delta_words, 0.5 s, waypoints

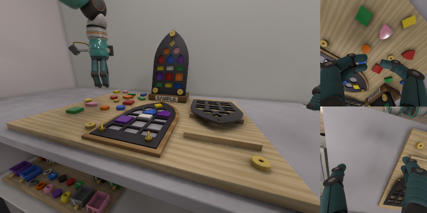R 314 50 165, 0 100 0, -100 0 6, 126, tips 0 -75 146, 12 74 147, -12 74 147. L -195 68 431, 0 100 0, -24 0 97, 25, tips 0 22 130, 12 -21 130, -12 -20 130. Base. Camera 981, 0 31 95, 100 0 0

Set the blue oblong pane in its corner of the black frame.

R left 1 tipaway 0 L left 1 tipaway 0 open 1t500500500i500500500m500500500 B512549453
